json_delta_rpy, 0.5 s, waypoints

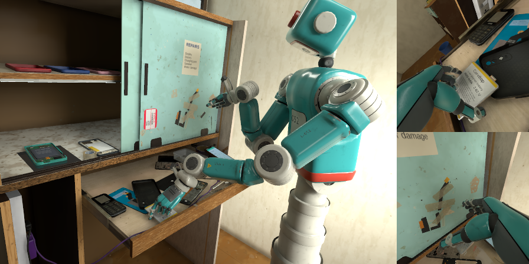R 321 -227 277, 83 -23 -52, -26 -97 1, 63, tips 10 -8 81, 14 69 82, 3 70 83, -8 70 80, -19 69 68. L 459 65 10, 17 -27 -95, -71 -70 7, 46, tips 10 7 79, 10 -69 80, 4 -29 49, -7 -26 44, -14 -25 39. Camera 427 653 411, -8 -96 -27, -99 6 9

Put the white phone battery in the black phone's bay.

{"right": {"position": {"x": 0.2, "y": -0.3, "z": -0.2}, "rotation": {"roll": -0.3, "pitch": -0.6, "yaw": 0.0}}, "left": {"position": {"x": -0.2, "y": 0.1, "z": 0.1}, "grip": 0.61, "thumb": {"thumb_x": 0.0, "thumb_y": -5.0, "thumb_z": -3.0}, "index": {"index_x": 0.0, "index_y": 4.5, "index_z": -3.6}, "middle": {"middle_x": 0.0, "middle_y": 0.0, "middle_z": -0.1}, "ring": {"ring_x": 0.0, "ring_y": -0.1, "ring_z": -0.1}, "little": {"little_x": 0.2, "little_y": 0.0, "little_z": -0.1}}}
